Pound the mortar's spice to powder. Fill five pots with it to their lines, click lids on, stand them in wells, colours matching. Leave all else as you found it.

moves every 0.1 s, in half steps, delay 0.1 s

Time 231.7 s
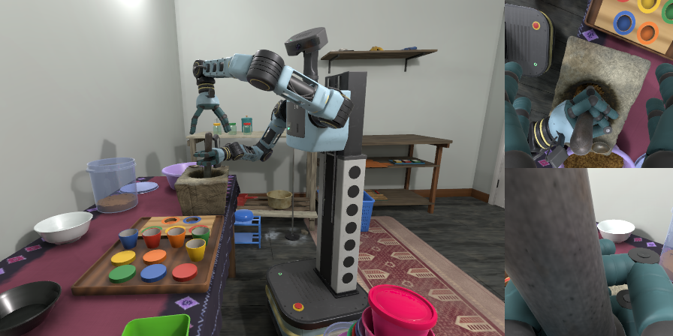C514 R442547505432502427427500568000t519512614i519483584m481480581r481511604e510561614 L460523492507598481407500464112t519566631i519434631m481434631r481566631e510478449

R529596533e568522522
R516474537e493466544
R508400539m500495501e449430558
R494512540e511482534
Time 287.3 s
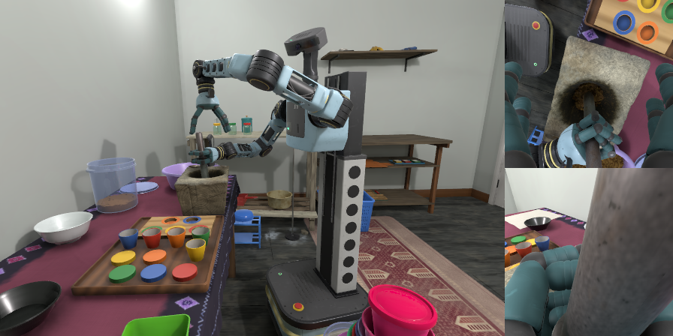C514 R432550516432503426426501568000t519512614i519483584m481480581r481510605e510556621 L460523492507598480407500464112t519566631i519434631m481434631r481566631e510478449

R492550469
R497658472i500494501r500509488
R504518467i500495501m500498505
R516380465e432450497
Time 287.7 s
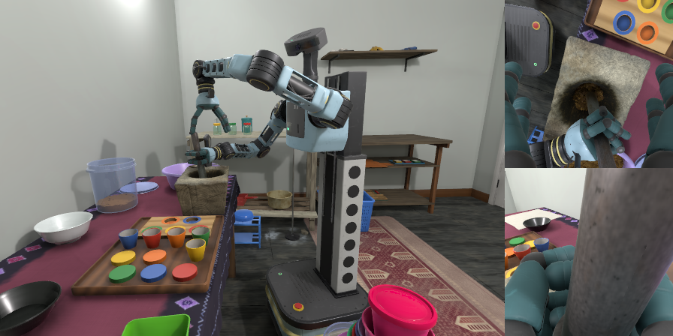C514 R430557511433504426426500567000t519512614i519483584m481480581r481510605e510561615 L460522492507598480407500464112t519566631i519434631m481434631r481566631e510478449

R521462462i500494499e476492485
R528590464e543548457
R538530473i500494500e513520481
R545396483m500497504r500509488e456464508
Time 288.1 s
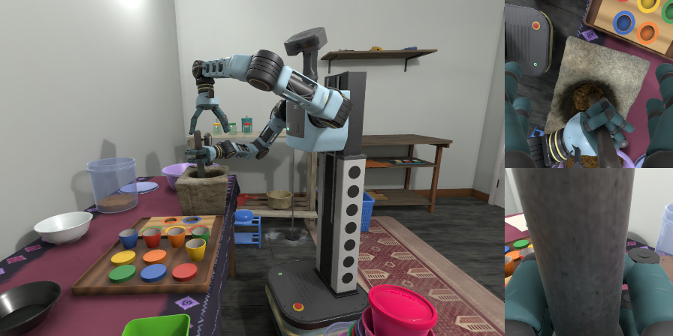C514 R434555505432504426426500568000t519512614i519483584m481480581r481511604e510563611 L460522492507598480407500464112t519566631i519434631m481434631r481566631e510478449

R543472490i500494499m500498505e499496509
R547596495e568542489
R544526507i500495501e530512514
R542388520m500497504e460452538
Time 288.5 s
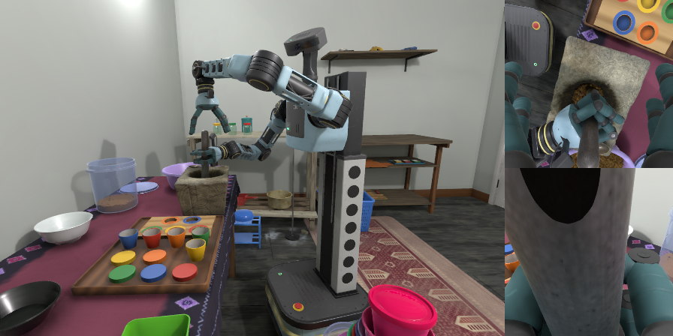C514 R440555505432504426426500568000t519512614i519483584m481480581r481511605e514564612 L460522492507598480407500464112t519566631i519434631m481434631r481566631e510478449

R534462527i500496501m500497503e498478539
R533600529m500496502e574526514
R523544532e534498533
R514394537m500495501e450430554
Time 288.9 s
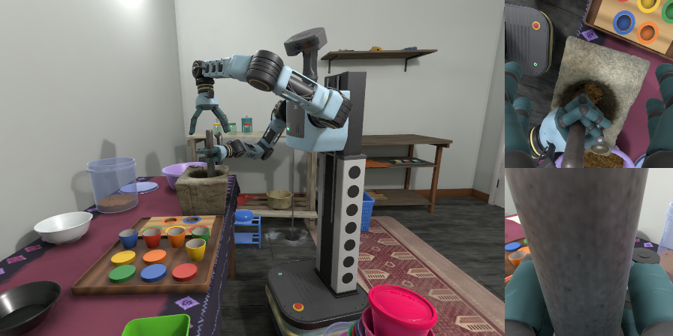C514 R444555509433503426426500567000t519512614i519483584m481480581r481511605e518564616 L460522492507598480407500464112t519566631i519434631m481434631r481566631e510478449

R501452542e474454550
R496596539m500495500e554516512
R490576533e533504519
R485406526m500494500e439426540
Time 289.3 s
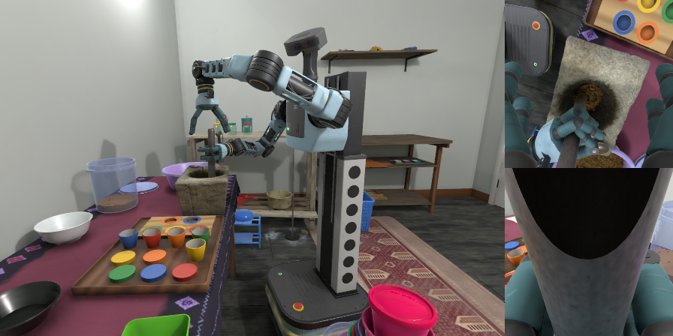C514 R443554515433502426426500567000t519512614i519483584m481479582r481510606e519561621 L460522492507598480407500464112t519566631i519434631m481434631r481566631e510478449

R476416524m500494500r500509488e430426544
R467564521e506506498
R472606511m500495501r500509488e522526484
R474464498r500509488e453464505
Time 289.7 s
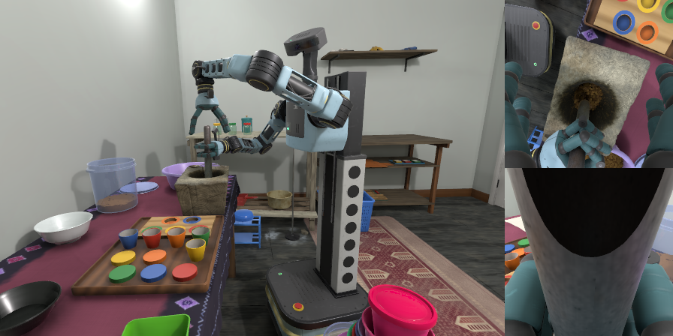C514 R437555518433502426426500567000t519512614i519483584m481479582r481509606e516559623 L460523492507598480407500464112t519566631i519434631m481434631r481566631e510478449

R476386491i500495501m500496502r500509488
R467508483i500494499m500497503
R474606479m500498504
R486504471i500495501m500498505
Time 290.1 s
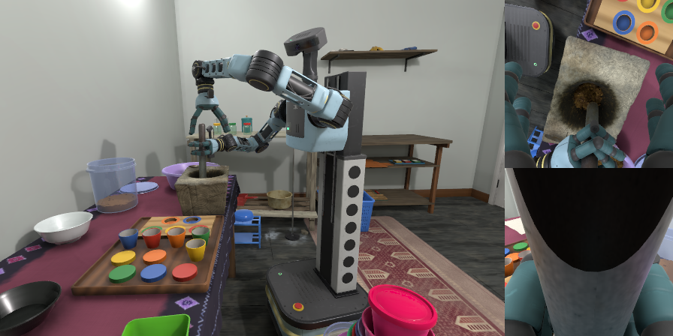C514 R432553516433503426426500567000t519512614i519483584m481479581r481509606e511557621 L459523492508598480407500464112t519566631i519434631m481434631r481566631e510478449

R497392465m500499506e425450490
R499486458i500494499r500509488e471502469
R507602458m500500507e526552445
R517516461i500495501e491514471
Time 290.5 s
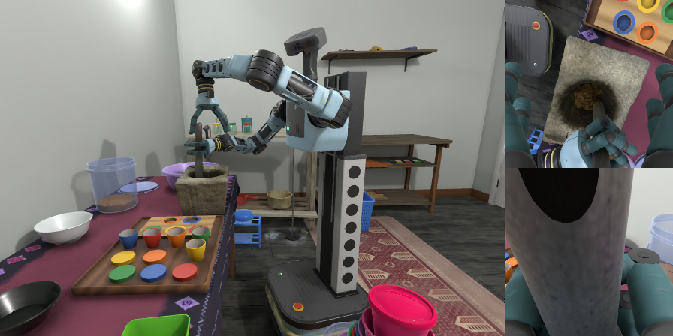C514 R430553510432504426426500568000t519512614i519483584m481479581r481509605e508559615 L460523492507598480407500464112t519566631i519434631m481434631r481566631e510478449

R529396466r500509488e444460495
R532486469i500494499m500499506r500509488e495504485
R540598474e555550468
R544514486i500495501e513512496
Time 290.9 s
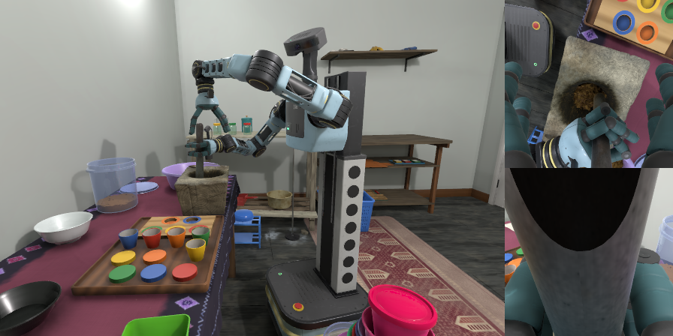C514 R434553505432504426426500568000t519512614i519483584m481480581r481511605e508561612 L460523492508598480407500464112t519566631i519434631m481434631r481566631e510478449

R548396499i500494500m500498505e459458522
R542486507i500494499m500498505r500508488e511496520
R544598511m500497504e571536505
R536512522i500495501m500497503e520496529
